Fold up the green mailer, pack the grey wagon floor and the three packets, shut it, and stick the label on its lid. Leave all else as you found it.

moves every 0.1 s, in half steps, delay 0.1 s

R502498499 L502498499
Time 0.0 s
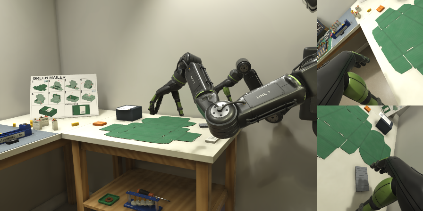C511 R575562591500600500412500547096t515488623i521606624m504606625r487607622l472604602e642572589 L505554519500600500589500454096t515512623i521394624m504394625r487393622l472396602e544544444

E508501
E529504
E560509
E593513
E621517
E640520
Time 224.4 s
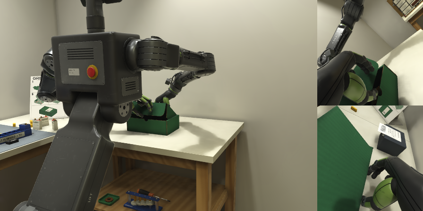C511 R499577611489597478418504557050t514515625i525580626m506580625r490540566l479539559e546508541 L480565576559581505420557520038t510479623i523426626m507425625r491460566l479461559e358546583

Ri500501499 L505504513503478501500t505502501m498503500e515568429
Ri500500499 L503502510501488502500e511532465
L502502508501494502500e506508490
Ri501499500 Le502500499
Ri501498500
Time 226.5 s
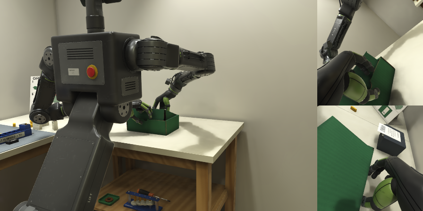C511 R499577611489597478418504557050t514514624i523579625m506579625r490540566l479539559e546508541 L479574575558580514418557511039t515480624i523426626m506427625r491460566l479461560e358559564

R502478504t501516497i500493499m500494498r500500497l500500498 L471490488t501485497i500508498m500507498r499500497l500500497e476496476
R507444510t501520495i499490498m500491497 L438472494t501482496i499510499m500509498r500500497e445476468
R499422498504498498500r500500497l501500497 L418468512499496498500t501486496i499508498m500508498r500500497l501499497e423454470
R482424471506494494500t501511498i499493499m500493499r500500497 L413480537499492494500t499510503i501496502m500497502r500500502l500500502e417436480
R470442448510488493500t499490504i501504502m500504503r500501503l500500502 L421490551497488490500i501494502r500500502l500500502e418412507
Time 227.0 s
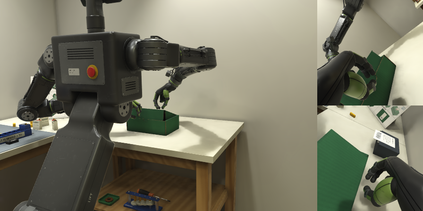C511 R498564610491598480417504555011t516539620i523565623m506565622r490540562l479539556e548499540 L463569577559580515419558509012t516463621i523436624m506436623r490460563l479460557e343550557

R463462434513486491500t499485505i501504502m500504503 L431494557496484488500l500501502e424382545
R470482448511488492500t499487503 L453496543497486490500r500500501l500500501e454400549
R488494477l500500501 Li500499500r500500501e483456523
R499498494 L498500501
hold
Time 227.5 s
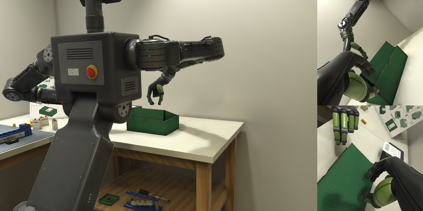C511 R492559601498599487413505549030t515525624i524569625m506569625r490541566l479539559e553493535 L452568586563576518423564500030t515476625i524431626m506431625r490460566l479461559e332531564

hold
R487498475502498499500 L482498514500494496500
R476498454 L463496533498488492500
R472500447503498496500 L452496541499484489500
R473502449503496496500 L452496541498484488500
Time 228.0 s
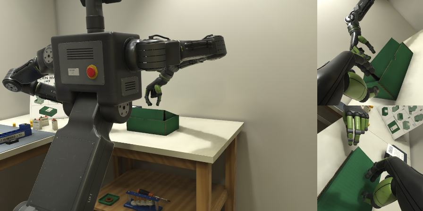C511 R489559595499599487412505548030t515525624i524569625m506569625r490541566l479539559e555491533 L447567591564573521426567495030t515476625i524431626m506431625r490460566l479461559e330521570

R477512451 L446498551496480484500
R480522458 L438498562495474482500
R487528471 L438498567496472480500
R492530481 L443498568496472480500
R495530487i500501500 L449498566496470480500
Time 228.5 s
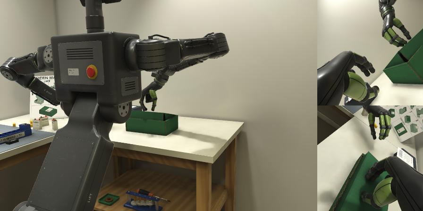C511 R484565584501599488412506547029t515525624i523569625m506569625r490541566l479539559e556490531 L430567610570562535443579476030t515476625i524431626m506431625r490460566l479461559e328508573

R496526488 L457498564496470480500
R498516492 L472498558494470480500
L493500551493470479500
Rm500501500 L537502535496470480500
Ri501502500 L571508523495474482500
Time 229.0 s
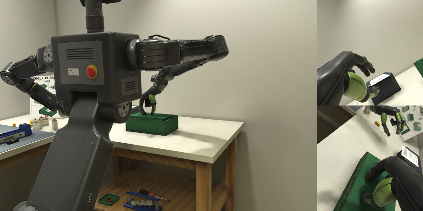C511 R483569583500599488412506547029t515524624i523568625m506569625r490541566l479539559e556492531 L426567626570550552469586459030t515476625i524431626m506431625r490460566l479461559e329520570

Ri501502501 L566522526497484490500
L538534530
L517522518
L505506504
hold
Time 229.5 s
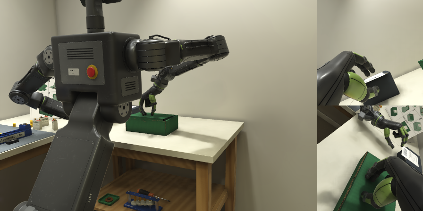C511 R483569583500599488412506547030t515524624i524569626m506569625r490541566l479539559e556492531 L436572632568548556476586456030t515476625i524431626m506431625r490460566l479461559e337536568

Ri500502500
hold
Ri500502500
L499496498
R503500496
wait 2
